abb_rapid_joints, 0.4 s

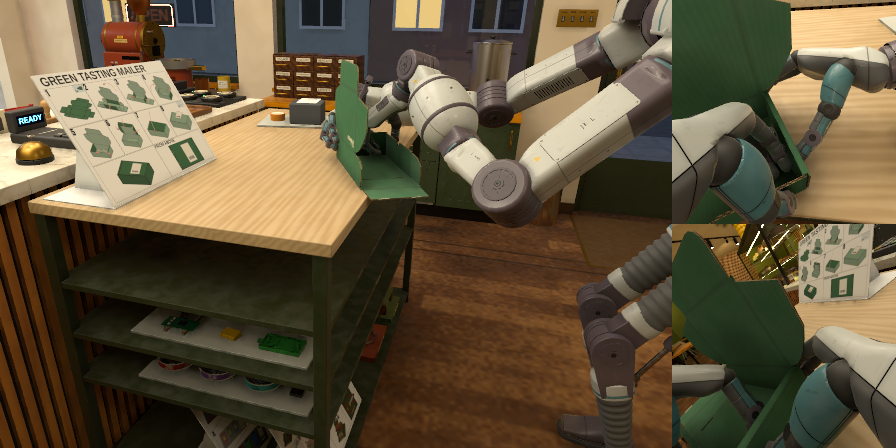R joints 78 22 -34 52 108 -84 -14, 825 -79 911, -60 64 -48, 71 70 5, 104, tips 21 -4 153, 30 122 154, 6 118 155. L joints 69 12 -44 102 24 -98 81, 738 -92 899, -9 -43 -90, -90 -36 26, 25, tips 18 -35 153, 30 -80 154, 6 -81 155. Torso joints 446. Base. Camera 469 1294 1240, 26 -88 -39, -96 -29 1
T_ROB_R: MoveAbsJ [78.4,21.6,-34.1,52.3,107.8,-84.1,-14.0], vmax, fine, tool0;
T_ROB_R: g_MoveTo 103.7;
T_ROB_R: Set_thumb [21.0,-4.3,153.5];
T_ROB_R: Set_index [29.8,121.6,154.3];
T_ROB_R: Set_middle [5.8,117.9,154.7];
T_ROB_L: MoveAbsJ [68.6,12.2,-43.7,102.3,24.2,-98.2,80.7], vmax, fine, tool0;
T_ROB_L: g_MoveTo 25.3;
T_ROB_L: Set_thumb [18.5,-34.6,153.0];
T_ROB_L: Set_index [30.1,-79.8,154.2];
T_ROB_L: Set_middle [5.8,-80.8,154.8];
Set_torso [445.9];
Set_base [0.0,0.0,0.0];

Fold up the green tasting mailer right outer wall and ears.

T_ROB_R: MoveAbsJ [78.0,21.8,-34.2,53.1,107.6,-83.9,-13.4], vmax, fine, tool0;
T_ROB_R: g_MoveTo 88.4;
T_ROB_R: Set_thumb [21.8,-1.3,153.4];
T_ROB_R: Set_index [30.0,112.3,155.2];
T_ROB_R: Set_middle [4.9,113.9,154.6];
T_ROB_L: MoveAbsJ [70.1,12.8,-45.1,101.5,25.5,-97.4,82.0], vmax, fine, tool0;
T_ROB_L: g_MoveTo 10.7;
T_ROB_L: Set_thumb [23.6,-45.8,151.2];
T_ROB_L: Set_index [29.9,-83.2,155.3];
T_ROB_L: Set_middle [5.8,-80.2,154.8];
Set_base [-0.1,0.0,0.0];
